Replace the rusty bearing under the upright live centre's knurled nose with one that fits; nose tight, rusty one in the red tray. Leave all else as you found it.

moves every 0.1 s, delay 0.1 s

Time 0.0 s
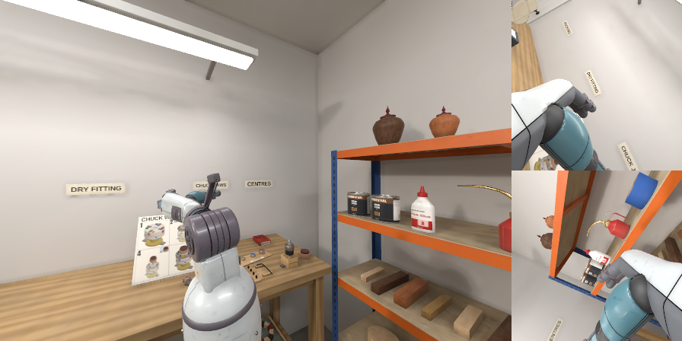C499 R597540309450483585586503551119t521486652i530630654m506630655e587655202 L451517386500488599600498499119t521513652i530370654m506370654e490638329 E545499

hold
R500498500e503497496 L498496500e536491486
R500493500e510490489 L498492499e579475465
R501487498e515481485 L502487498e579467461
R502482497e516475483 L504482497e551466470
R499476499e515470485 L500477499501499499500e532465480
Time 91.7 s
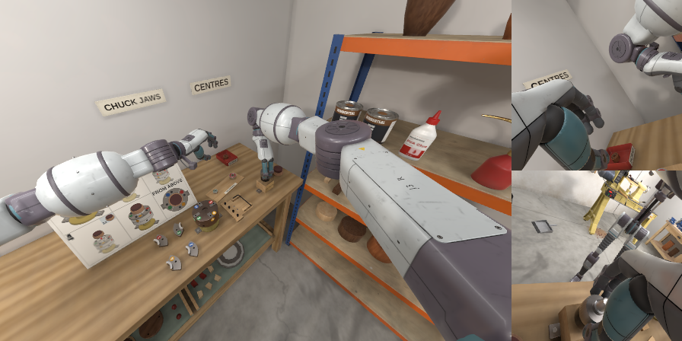C540 R512633407500600500511500401045t521525653i534590655m510590654e551557338 L449606408519582554473557423036t521470653i534413654m508413654e348579279 E502540

Rt501514497i499494499m499494498
Rt502529492i499486497m499487496 L500500500
Rt504541487i498480495m499481494
Rt504538488
R500500500500509500500i498480495
R500500500501530500500t503535490i498482496m500483495
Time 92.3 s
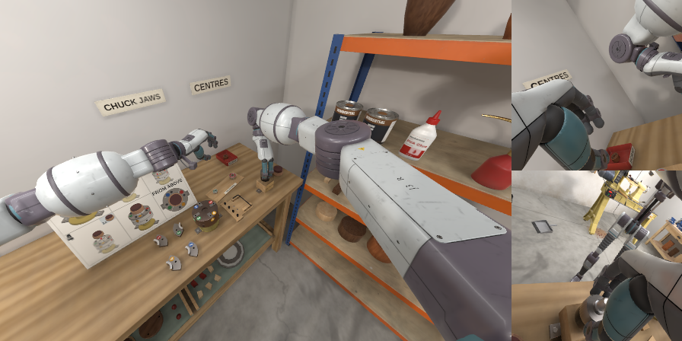C540 R512633407500600500510500401041t522527653i534589654m508588654e551557337 L449606408519582554473557423036t521470653i534413654m508413654e348579279 E502540

R501500500501549500500t503532491i498484496m500485495e546504499
R501500501500556501500t502529492i498485497m500487496
R501500501500557501500t502526493i498487497m500488496e571503490
R501500501500557501500t501523494i498488497m500489497
R501499501500557501500t501522495i498488498e578498480
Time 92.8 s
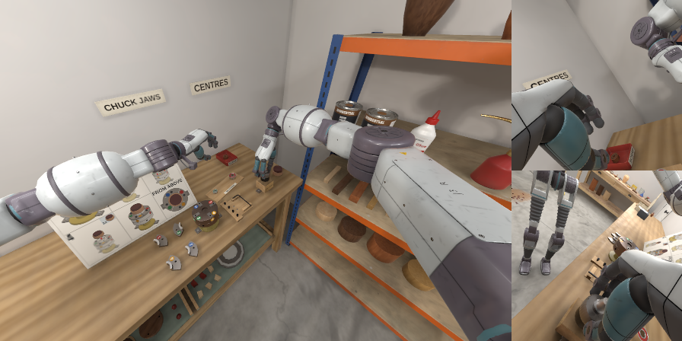C540 R512633407502600500431501427041t522527653i534589655m509589654e573559336 L449606408519582554473557423036t521470653i534413654m508413654e348579279 E502540

R501499501501556502500t501521495i499489498m500490497
R500499501501553502500t501522495i499488498m500489497e564488477
R500499501501548502500
R500499501501543501500
R500499501501537501500e525471488
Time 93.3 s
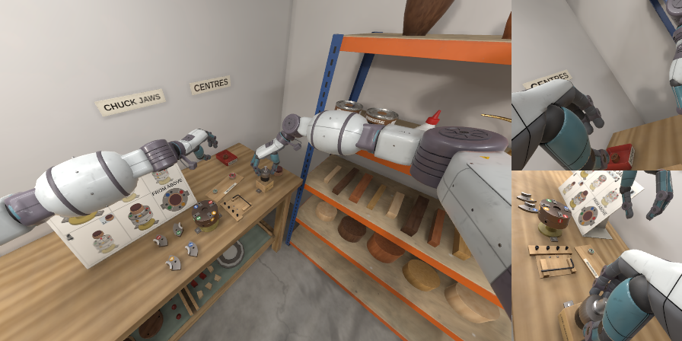C540 R512633407501600499401501511041t522526653i535588655m509588654e606555326 L449605408519582554473557423036t521470653i534413654m508413654e348579279 E502540

R499499501501530501500e512462494
R500499501501526500500
R499499501501525500500i498490498m499491498
R499499502501524500500e490457503
R500499502500523500500t501522495i498491498m500492498
